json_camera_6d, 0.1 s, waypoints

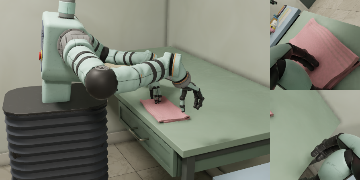R 196 62 1331, 0 94 34, 85 -18 50, 45, tips 13 11 105, 18 68 105, 4 68 105. L 92 46 1763, 4 96 26, -33 -24 91, 46, tips 13 -10 104, 18 -68 105, 3 -69 105. Base. Camera 1445, 0 -94 -33
{"right": {"position": [0.196, 0.062, 1.331], "rotation": [-0.529, -0.285, 0.799, 0.849, -0.183, 0.496], "gripper": 0.045, "thumb": [0.013, 0.011, 0.105], "index": [0.018, 0.068, 0.105], "middle": [0.004, 0.068, 0.105]}, "left": {"position": [0.092, 0.046, 1.763], "rotation": [-0.944, 0.119, -0.307, -0.328, -0.236, 0.915], "gripper": 0.046, "thumb": [0.013, -0.010, 0.104], "index": [0.018, -0.068, 0.105], "middle": [0.003, -0.069, 0.105]}, "base": [0.000, 0.000, 0.000]}

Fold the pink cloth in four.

{"right": {"position": [0.197, 0.062, 1.332], "rotation": [-0.529, -0.285, 0.799, 0.849, -0.182, 0.497], "gripper": 0.045, "thumb": [0.013, 0.010, 0.104], "index": [0.018, 0.068, 0.105], "middle": [0.003, 0.068, 0.105]}, "left": {"position": [0.092, 0.050, 1.765], "rotation": [-0.944, 0.116, -0.309, -0.328, -0.237, 0.914], "gripper": 0.045, "thumb": [0.013, -0.011, 0.105], "index": [0.018, -0.067, 0.105], "middle": [0.004, -0.068, 0.105]}, "base": [0.000, -0.001, 0.000]}
